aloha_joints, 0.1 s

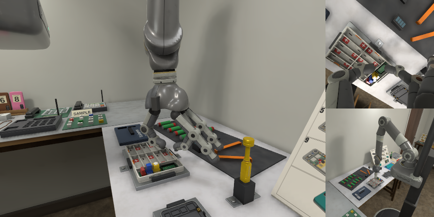R joints 5 50 0 133 20 -6 34, 406 -39 54, 3 -3 -100, 55 -83 4, 22, tips 0 -24 158, 30 123 158, 0 22 160, -30 123 158. Torso joints 972. Camera 184 -407 270, 47 85 -24, 87 -49 -3
[0.087, 0.873, -0.002, 2.323, 0.353, -0.104, 0.593, 0.15, 0.000, -0.024, 0.158, 0.030, 0.123, 0.158, 0.000, 0.022, 0.160, -0.030, 0.123, 0.158, 0.972]

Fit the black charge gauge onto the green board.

[0.023, 0.895, -0.029, 2.158, 0.122, 0.048, 0.342, 0.15, 0.000, -0.024, 0.158, 0.030, 0.124, 0.157, 0.000, 0.022, 0.160, -0.030, 0.125, 0.157, 0.972]
